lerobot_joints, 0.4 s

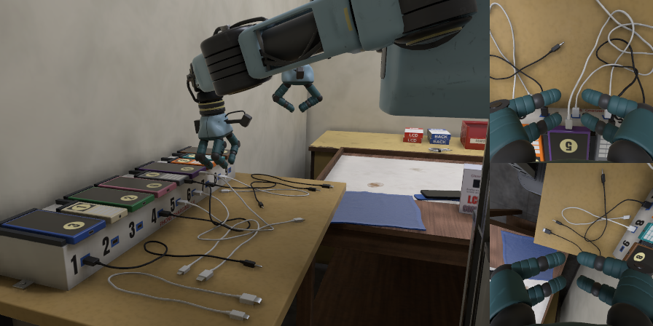R joints 67 83 -65 132 88 -95 29, 358 -305 1056, 1 -3 -100, 94 33 0, 13, tips 19 -14 109, 19 15 109, -19 15 109, -19 -15 109. L joints 74 -7 -85 53 80 -87 -31, 479 -86 946, -12 -5 -99, 0 100 -5, 23, tips 19 20 109, 19 -20 109, -19 -20 109, -19 21 109. Torso joints 782. Base. Camera 79 779 1199, 36 -90 -24, -93 -37 -1
{"right_j1.pos": 67.1, "right_j2.pos": 82.8, "right_j3.pos": -64.6, "right_j4.pos": 131.9, "right_j5.pos": 88.0, "right_j6.pos": -94.7, "right_j7.pos": 28.9, "right_grip.pos": 11, "right_thumb_x.pos": 18.6, "right_thumb_y.pos": -14.4, "right_thumb_z.pos": 109.0, "right_index_x.pos": 18.6, "right_index_y.pos": 14.6, "right_index_z.pos": 109.2, "right_middle_x.pos": -18.6, "right_middle_y.pos": 14.8, "right_middle_z.pos": 109.0, "right_ring_x.pos": -18.6, "right_ring_y.pos": -14.7, "right_ring_z.pos": 108.9, "left_j1.pos": 73.7, "left_j2.pos": -7.0, "left_j3.pos": -85.1, "left_j4.pos": 53.0, "left_j5.pos": 80.4, "left_j6.pos": -86.8, "left_j7.pos": -30.6, "left_grip.pos": 21, "left_thumb_x.pos": 18.6, "left_thumb_y.pos": 19.6, "left_thumb_z.pos": 109.0, "left_index_x.pos": 18.6, "left_index_y.pos": -19.9, "left_index_z.pos": 108.9, "left_middle_x.pos": -18.6, "left_middle_y.pos": -20.3, "left_middle_z.pos": 108.7, "left_ring_x.pos": -18.6, "left_ring_y.pos": 20.5, "left_ring_z.pos": 108.6, "t1.pos": 781.9, "forward.pos": 0.0, "left.pos": 0.0, "turn_left.pos": 0.0}

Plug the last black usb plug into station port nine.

{"right_j1.pos": 61.5, "right_j2.pos": 84.6, "right_j3.pos": -66.9, "right_j4.pos": 131.7, "right_j5.pos": 84.1, "right_j6.pos": -88.3, "right_j7.pos": 68.2, "right_grip.pos": 12, "right_thumb_x.pos": 18.6, "right_thumb_y.pos": -14.6, "right_thumb_z.pos": 109.1, "right_index_x.pos": 18.6, "right_index_y.pos": 14.1, "right_index_z.pos": 109.0, "right_middle_x.pos": -18.6, "right_middle_y.pos": 15.0, "right_middle_z.pos": 109.1, "right_ring_x.pos": -18.6, "right_ring_y.pos": -14.1, "right_ring_z.pos": 109.0, "left_j1.pos": 77.0, "left_j2.pos": 16.6, "left_j3.pos": -82.7, "left_j4.pos": 90.9, "left_j5.pos": 80.4, "left_j6.pos": -92.5, "left_j7.pos": -16.8, "left_grip.pos": 13, "left_thumb_x.pos": 18.6, "left_thumb_y.pos": 16.2, "left_thumb_z.pos": 108.0, "left_index_x.pos": 18.6, "left_index_y.pos": -15.7, "left_index_z.pos": 107.9, "left_middle_x.pos": -18.6, "left_middle_y.pos": -16.2, "left_middle_z.pos": 107.6, "left_ring_x.pos": -18.6, "left_ring_y.pos": 16.7, "left_ring_z.pos": 107.6, "t1.pos": 781.7, "forward.pos": -0.2, "left.pos": 0.0, "turn_left.pos": 0.0}
